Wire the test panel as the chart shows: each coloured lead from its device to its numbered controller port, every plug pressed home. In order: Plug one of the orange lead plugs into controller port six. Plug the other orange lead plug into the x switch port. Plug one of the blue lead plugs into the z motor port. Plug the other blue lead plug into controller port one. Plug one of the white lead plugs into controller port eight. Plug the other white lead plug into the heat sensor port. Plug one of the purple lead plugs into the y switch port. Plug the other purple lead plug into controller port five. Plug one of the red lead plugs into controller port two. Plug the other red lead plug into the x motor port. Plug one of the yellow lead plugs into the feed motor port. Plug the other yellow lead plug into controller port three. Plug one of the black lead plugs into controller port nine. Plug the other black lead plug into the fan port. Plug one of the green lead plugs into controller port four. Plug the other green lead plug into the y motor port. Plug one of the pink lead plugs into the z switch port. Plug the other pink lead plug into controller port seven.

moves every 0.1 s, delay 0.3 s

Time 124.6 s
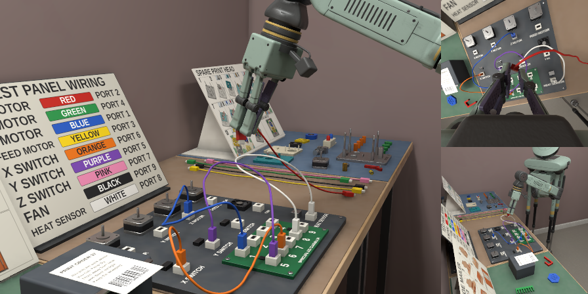C514 R512540452468594507565517574015e608522419

R504548493511482513500e534543478
R502543498508490509500
R501534500504496505500
R500524501
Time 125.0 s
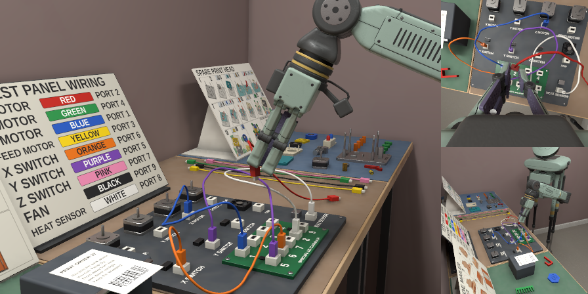C514 R518554435455589505524506597015e625534407

R500514500
R500508500500500499500
hold
R500501500
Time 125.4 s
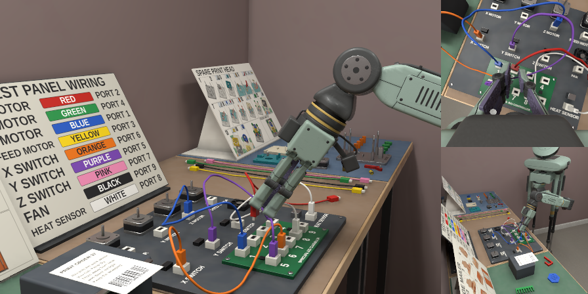C514 R518569435447584508515500599015e632547403

hold
hold
hold
hold
